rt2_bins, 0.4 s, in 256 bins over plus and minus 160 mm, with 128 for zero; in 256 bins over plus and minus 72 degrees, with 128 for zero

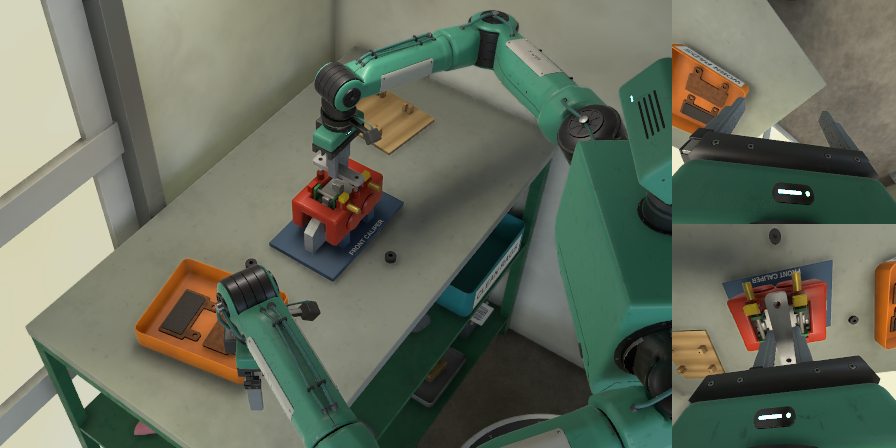R 507 -441 190, 1 0 -100, 61 79 0, 25. L 653 45 202, 0 0 -100, 0 100 0, 110. Base. Camera 545 810 1415, -2 -67 -74, -100 3 0

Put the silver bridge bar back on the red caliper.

0 128 122 128 128 128 128 255 128 128 128 128 128 128 0 128 128 128
